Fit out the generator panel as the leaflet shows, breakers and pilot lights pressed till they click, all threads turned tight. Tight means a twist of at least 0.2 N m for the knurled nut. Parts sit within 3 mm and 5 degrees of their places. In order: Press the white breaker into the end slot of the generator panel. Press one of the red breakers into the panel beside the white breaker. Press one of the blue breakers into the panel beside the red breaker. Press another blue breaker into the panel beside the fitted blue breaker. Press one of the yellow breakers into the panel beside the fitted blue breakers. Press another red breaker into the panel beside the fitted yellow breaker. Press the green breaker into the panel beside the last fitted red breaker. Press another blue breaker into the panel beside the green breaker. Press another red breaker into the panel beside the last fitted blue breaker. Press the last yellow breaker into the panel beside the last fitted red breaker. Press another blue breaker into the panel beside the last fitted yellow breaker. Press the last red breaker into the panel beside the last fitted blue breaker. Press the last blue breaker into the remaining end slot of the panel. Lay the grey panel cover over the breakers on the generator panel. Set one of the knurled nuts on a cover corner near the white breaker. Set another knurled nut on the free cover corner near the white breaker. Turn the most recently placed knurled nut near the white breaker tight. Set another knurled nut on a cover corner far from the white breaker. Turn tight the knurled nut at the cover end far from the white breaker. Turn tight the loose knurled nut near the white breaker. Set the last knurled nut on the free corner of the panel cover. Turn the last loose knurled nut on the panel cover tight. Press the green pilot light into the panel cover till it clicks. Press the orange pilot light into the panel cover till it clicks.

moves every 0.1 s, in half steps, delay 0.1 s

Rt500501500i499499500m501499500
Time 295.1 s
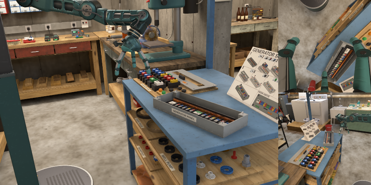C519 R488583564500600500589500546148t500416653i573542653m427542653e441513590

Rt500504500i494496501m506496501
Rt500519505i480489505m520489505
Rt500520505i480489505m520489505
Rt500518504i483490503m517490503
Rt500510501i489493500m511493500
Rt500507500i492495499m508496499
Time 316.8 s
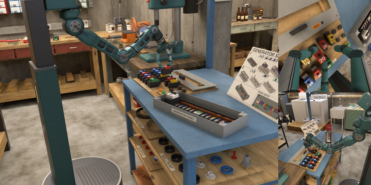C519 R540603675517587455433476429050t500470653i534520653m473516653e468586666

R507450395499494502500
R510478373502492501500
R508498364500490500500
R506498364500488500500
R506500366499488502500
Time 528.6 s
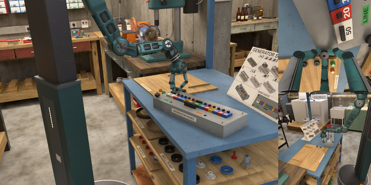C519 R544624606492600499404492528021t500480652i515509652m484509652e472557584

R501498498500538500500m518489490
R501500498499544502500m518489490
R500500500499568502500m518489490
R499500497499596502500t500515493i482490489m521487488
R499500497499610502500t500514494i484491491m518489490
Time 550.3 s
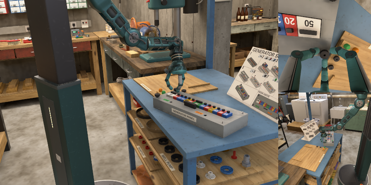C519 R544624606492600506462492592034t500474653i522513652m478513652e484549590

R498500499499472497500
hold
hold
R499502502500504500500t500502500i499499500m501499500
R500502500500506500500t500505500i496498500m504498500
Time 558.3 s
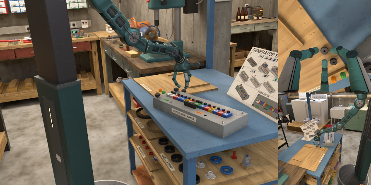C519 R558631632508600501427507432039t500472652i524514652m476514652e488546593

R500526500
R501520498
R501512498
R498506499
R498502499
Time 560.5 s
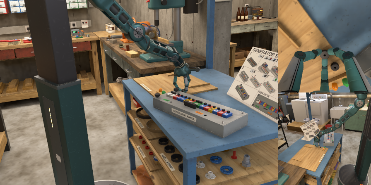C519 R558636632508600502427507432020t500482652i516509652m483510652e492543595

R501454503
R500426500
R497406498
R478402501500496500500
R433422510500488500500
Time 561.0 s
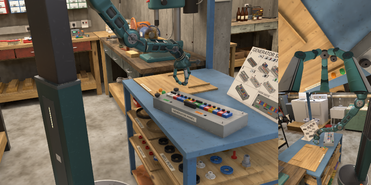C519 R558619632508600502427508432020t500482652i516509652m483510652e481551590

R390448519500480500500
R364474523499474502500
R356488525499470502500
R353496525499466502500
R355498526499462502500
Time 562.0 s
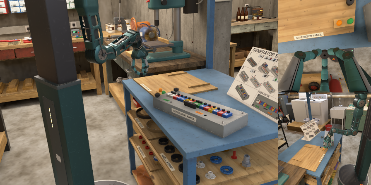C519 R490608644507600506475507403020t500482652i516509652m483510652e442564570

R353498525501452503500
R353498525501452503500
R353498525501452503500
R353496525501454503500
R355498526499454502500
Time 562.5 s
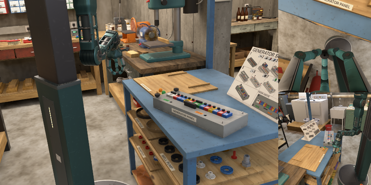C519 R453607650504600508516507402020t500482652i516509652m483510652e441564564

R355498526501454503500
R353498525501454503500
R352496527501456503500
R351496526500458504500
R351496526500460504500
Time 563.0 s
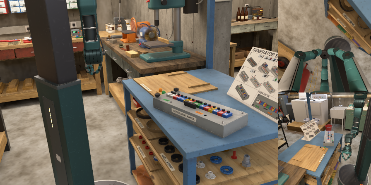C519 R416606656501600509553507415020t500482652i516509652m483510652e440563575

R351496526501464503500
R352496527501466503500
R359500524501470503500
R375506520501476503500
R401514517501482503500
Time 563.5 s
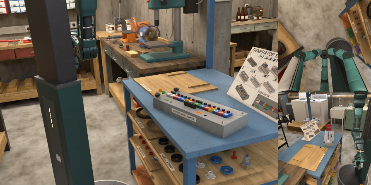C519 R379605662498600508575507434020t500482652i516509652m483510652e427559592

R435524510501486503500
R465526504
R487516502
hold
R499500502
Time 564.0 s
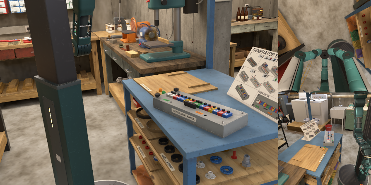C519 R367610664497600508580507440020t500482652i516509652m483510652e422557596

hold
hold
hold
B500500496
B500500491
B500500484
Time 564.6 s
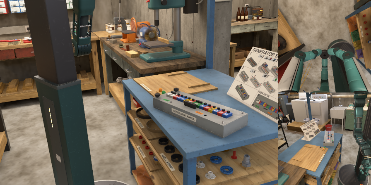C519 R368610664496600508579508439020t500482652i516509652m483510652e423557596

B500500479
B500500473
R503500499 B500500468
B500500462
B500500457
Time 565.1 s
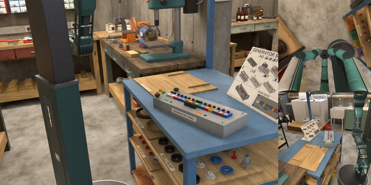C519 R378610669497600508573508433020t500482652i516509652m483510652e427557596

B500500452
B500500448
B500500443
B500500439
R502500501 B500500435
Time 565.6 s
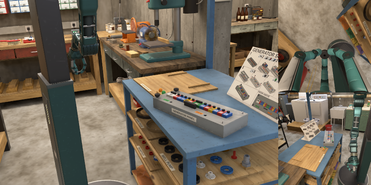C519 R400610676499600509560508420020t500482652i516509652m483510652e435557595

B500500432
B500500428
B500500424
B500500421
B500500418
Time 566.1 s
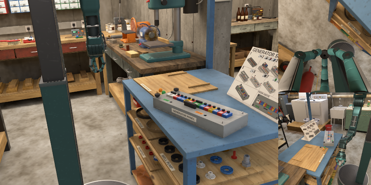C519 R432610679501600509537508407020t500482652i516509652m483510652e445557591

B500500416
B500500414
B500500413
B500500411
B500500411
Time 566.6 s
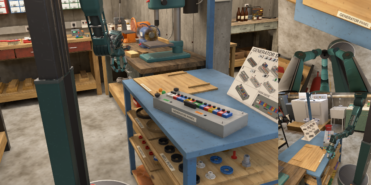C519 R469610672504600508507508401020t500482652i516509652m483510652e455557584

B500500410
B500500409
B500500409
B500500410
B500500411
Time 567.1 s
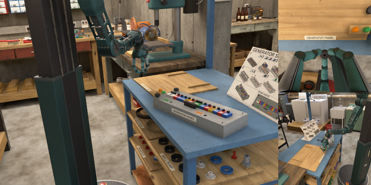C519 R504610652506600506475508404020t500482652i516509652m483510652e462557574

B500500413
B500500414
B500500417
B500500419
B500500422
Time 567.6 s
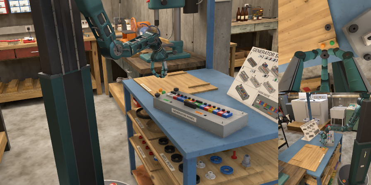C519 R530610624508600504446508416020t500482652i516509652m483510652e466557562

B500500425
B500500428
B500500431
B500500435
B500500440
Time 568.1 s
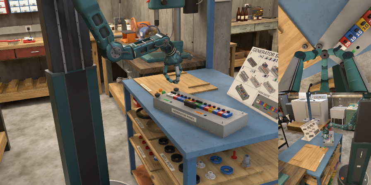C519 R544610594509600502426508433020t500482652i516509652m483510652e466557552

B500500444
B500500449
B500500454
R500500502t500514493i480489487 B500500459
B500500464
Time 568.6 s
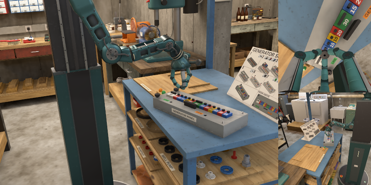C519 R549610571509600500415508448020t500482652i516509652m483510652e465557545

B500500469
B500500475
B500500480
B500500486
R500500502 B500500492
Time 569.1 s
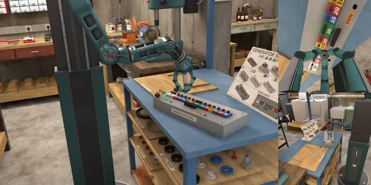C519 R550610560509600500410508457020t500482652i516509651m483510652e464557542

B501500497
B508500500
B519500500
B532500500
B543500500
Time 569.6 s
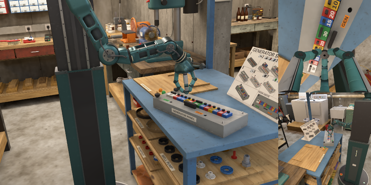C519 R551610555509600499410508457020t500482652i516509651m483510652e465557535

R503500490 B553500501
Ri481489489 B560500500
B565500500
B567500500
B568500500
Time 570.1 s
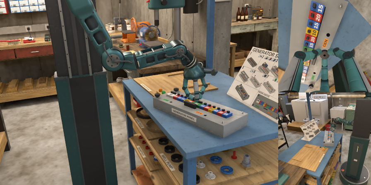C519 R559610525509600499410508457020t500482652i516509652m483510652e473557505

B566500500
B561500500
B553500500
B545500500
B535500500
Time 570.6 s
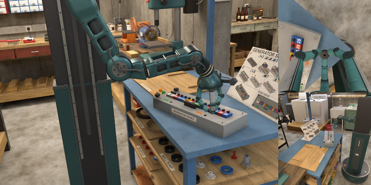C519 R567610494509600500410508457020t500482652i516509652m483510652e481557476

B522500500
B510500500
B502500503
B499500509
B499500517
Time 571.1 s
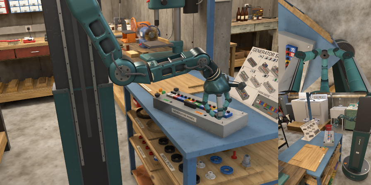C519 R569610487509600500410508457020t500482652i516509652m483510652e482557470

B500500524
R500500498 B500500531
R500500498500498502500 B500500538
R500500502 B500500544
B500500550
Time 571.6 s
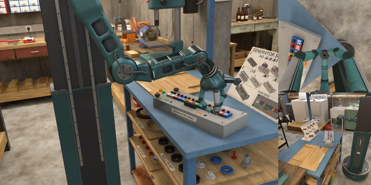C519 R568610500508600500415507447020t500482652i516509652m483510652e484557475

B500500556
B500500562
B500500567
R500500500 B500500571
B500500575
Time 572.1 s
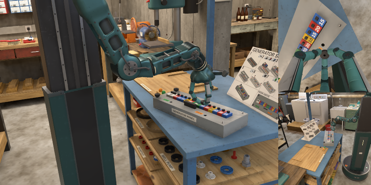C519 R561610527508600502429507430020t500482652i516509652m483510652e486557484

B500500578
B500500582
B500500585
B500500586
B500500588
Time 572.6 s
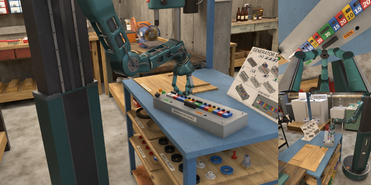C519 R544610559507600504452507412020t500482652i516509652m483510652e484557496

B500500588
B500500588
B500500589
B500500588
B500500586
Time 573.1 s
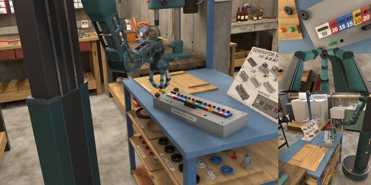C519 R515610586505600506482507402020t500482652i516509652m483510652e478557507

B500500582
B500500580
B500500577
B500500573
B500500569
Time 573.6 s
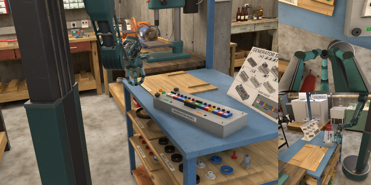C519 R483610602503600507512507401020t500482652i516509652m483510652e470557516

B500500563
B500500558
B500500552
B500500547
B500500540
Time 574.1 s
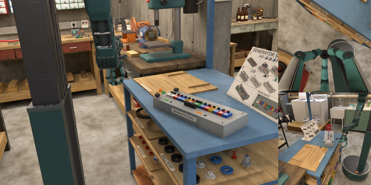C519 R457610607502600508532507406020t500482652i516509652m483510652e464557520

B500500533
R502500500 B500500526
B500500519
B500500512
R502498498
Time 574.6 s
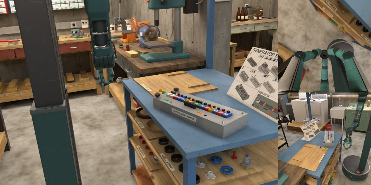C519 R445610608501600508542507409020t500482652i516509652m483510652e460557522

hold
hold
R500500500
hold
hold
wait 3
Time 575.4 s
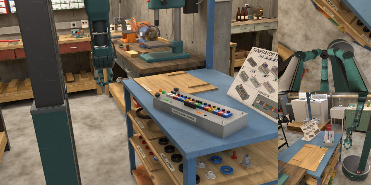C519 R444610608501600508542507410020t500482652i516509652m483510652e460557522

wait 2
R519500485
R544500466
R573500442
R592500427
R602500417500502500500
